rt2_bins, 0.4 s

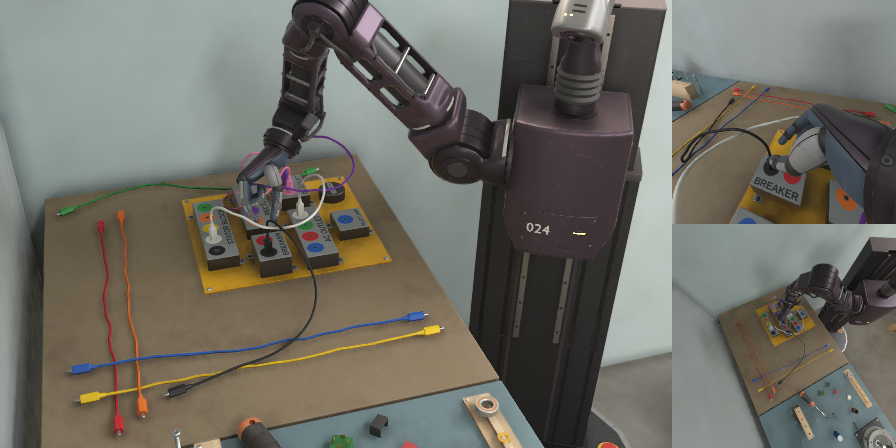R 169 -466 96, 55 32 -77, 51 -86 0, 8, tips 12 24 104, 13 55 105, 5 36 60, -8 34 52, -18 33 47. Base. Camera 1254 -65 829, -81 -21 -55, -24 97 -1

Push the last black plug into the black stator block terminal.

0 127 128 149 128 128 128 229 128 128 128 128 128 128 128 128 129 128 128 130 128 128 129 128 128 128
